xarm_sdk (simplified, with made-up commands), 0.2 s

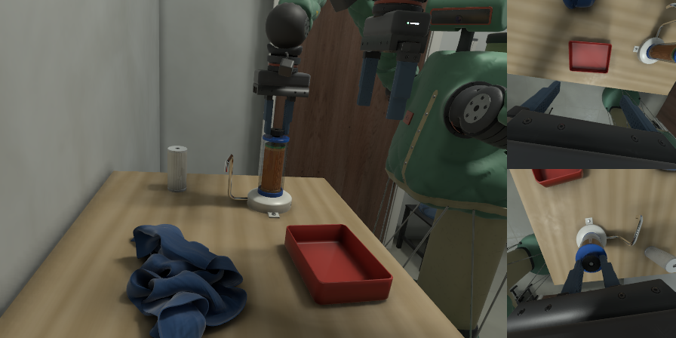R 633 327 182, 0 0 -100, 98 18 0, 31. L 516 563 280, 0 0 -100, 0 -100 0, 110. Base. Camera 728 1070 339, -7 -94 -32, -100 4 8
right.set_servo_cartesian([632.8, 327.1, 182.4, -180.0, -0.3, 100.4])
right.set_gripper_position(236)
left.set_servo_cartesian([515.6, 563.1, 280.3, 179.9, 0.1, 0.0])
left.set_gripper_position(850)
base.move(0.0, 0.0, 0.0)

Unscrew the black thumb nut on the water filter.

right.set_servo_cartesian([631.9, 327.6, 182.8, -179.9, -0.2, 102.4])
right.set_gripper_position(5)
left.set_servo_cartesian([515.5, 563.2, 280.3, 180.0, 0.0, 0.0])
base.move(0.1, 0.2, 0.0)
